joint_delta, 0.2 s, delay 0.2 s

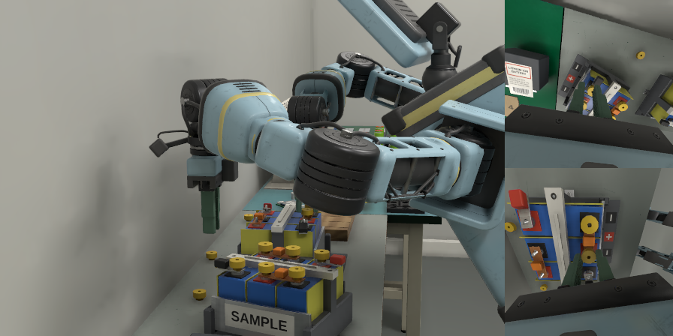R joints 143 13 -103 108 -73 77 157, 414 0 142, 0 0 -100, -91 -40 0, 25. L joints 138 73 -89 109 99 -103 48, 456 404 203, 0 0 -100, 18 -98 0, 16. Torso joints 330. Base. Camera -34 1432 511, 37 -91 -18, -93 -37 -2

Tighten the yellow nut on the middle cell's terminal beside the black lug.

R487503515499491515379515 B500500500
